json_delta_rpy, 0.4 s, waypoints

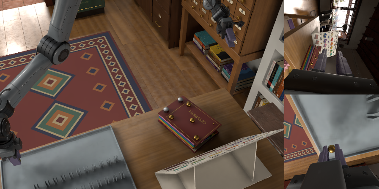R 23 -716 57, 0 0 -100, 79 -61 0, 21. L 429 260 225, 68 -73 -8, -2 -13 99, 29. Base. Camera 801 -876 1081, -43 53 -73, 79 62 -2

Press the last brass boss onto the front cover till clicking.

{"right": {"position": {"x": 44.6, "y": 53.8, "z": 46.9}, "rotation": {"roll": 0.4, "pitch": 0.0, "yaw": 9.4}, "grip": 0.00}, "left": {"position": {"x": 0.2, "y": 0.6, "z": 0.2}, "rotation": {"roll": -0.1, "pitch": 0.0, "yaw": 0.0}, "grip": 0.31}, "base": {"forward": 0.0, "left": 0.2, "turn_left": 0.0}}
